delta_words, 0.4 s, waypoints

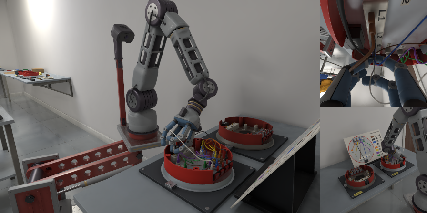R 35 335 666, -53 69 -50, 68 -1 -73, 1, tips 18 -6 146, 18 10 146, -18 -17 119, -18 -25 146. Base. Camera 414, -1 27 96, 100 2 0

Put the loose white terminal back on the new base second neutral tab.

R down 2 near 1 close 1t500510495i500483492m500500500r500500500 B500500500
